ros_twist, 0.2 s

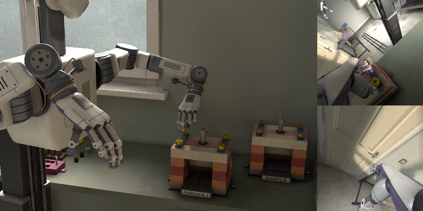R 420 -381 491, 0 0 -100, 100 0 0, 96, tips 15 -12 123, 21 106 124, 4 106 125, -13 107 122, -28 104 102. L 277 548 226, 0 0 -100, 2 100 0, 40, tips 15 -19 124, 24 -74 125, 6 -75 125, -10 -40 66, -21 -39 60. Base. Camera 929 -1181 896, -39 87 -30, 91 41 0

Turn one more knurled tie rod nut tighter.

right_twist: {linear: {x: 0.000, y: 0.000, z: 0.000}, angular: {x: 0.00, y: 0.00, z: 0.00}}
right_gripper: {position: 0.096}
right_thumb: {thumb_x: 0.000, thumb_y: 0.000, thumb_z: 0.000}
right_index: {index_x: 0.000, index_y: 0.000, index_z: 0.000}
right_middle: {middle_x: 0.000, middle_y: 0.000, middle_z: 0.000}
right_ring: {ring_x: 0.000, ring_y: 0.000, ring_z: 0.000}
right_little: {little_x: 0.000, little_y: 0.000, little_z: 0.000}
left_twist: {linear: {x: 0.016, y: -0.100, z: 0.046}, angular: {x: 0.00, y: 0.00, z: 0.58}}
left_gripper: {position: 0.040}
left_thumb: {thumb_x: 0.000, thumb_y: 0.000, thumb_z: 0.000}
left_index: {index_x: 0.000, index_y: 0.000, index_z: 0.000}
left_middle: {middle_x: 0.000, middle_y: 0.000, middle_z: 0.000}
left_ring: {ring_x: 0.000, ring_y: 0.000, ring_z: 0.000}
left_little: {little_x: 0.000, little_y: 0.000, little_z: 0.000}
cmd_vel: {linear: {x: 0.000, y: 0.000}, angular: {z: 0.00}}
